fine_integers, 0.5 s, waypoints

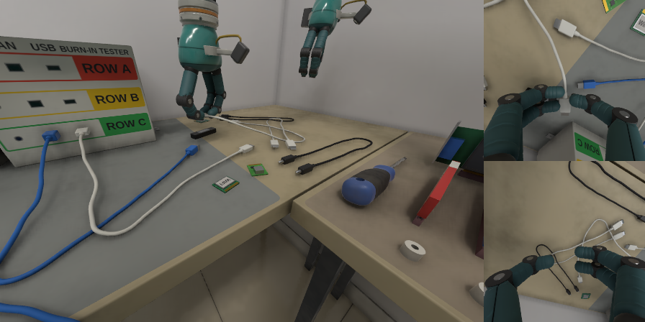R 646 -170 132, 2 7 -100, -87 50 2, 27, tips 0 -22 130, 12 22 131, -12 22 130. L 522 78 59, 5 7 -100, -93 37 -2, 8, tips 0 15 129, 12 -8 130, -12 -13 131. Base. Head 0 29. Camera 187 0 141, 88 0 -48, 0 -100 0
64611,-17049,13170,-15533,26758,764,2704,0,-2240,12969,1151,2181,13072,-1152,2167,13049,52247,7765,5899,-17194,25315,389,843,0,1524,12941,1152,-777,12990,-1151,-1281,13076,0,0,0,14,4993

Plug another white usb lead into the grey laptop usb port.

64548,-17044,13209,-15513,26811,767,2712,0,-2142,12962,1151,2190,13064,-1152,2176,13040,51647,7965,6099,-17222,25357,451,0,0,394,12287,1152,118,12479,-1152,-195,12559,-8,6,-1,-13,4989
